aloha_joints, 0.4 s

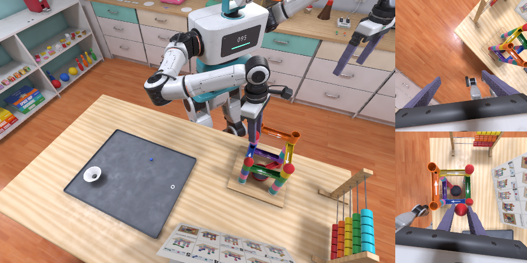R joints 95 43 -75 97 -89 99 27, 507 -191 314, 16 9 -98, 46 -89 0, 36. L joints 138 32 -122 74 -52 99 -147, 496 245 439, 0 0 -100, 0 -100 0, 128. Torso joints 341. Base. Camera 796 -585 899, -54 30 -78, 50 87 -2
[2.407, 0.561, -2.136, 1.285, -0.906, 1.723, -2.566, 1.00, 1.660, 0.749, -1.302, 1.698, -1.545, 1.723, 0.479, 0.28, 0.341, 0.000, 0.000, 0.000]

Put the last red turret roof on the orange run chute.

[2.406, 0.562, -2.136, 1.285, -0.905, 1.723, -2.566, 1.00, 1.706, 0.363, -1.354, 1.333, -1.548, 1.788, 0.490, 0.21, 0.341, 0.000, 0.000, 0.000]
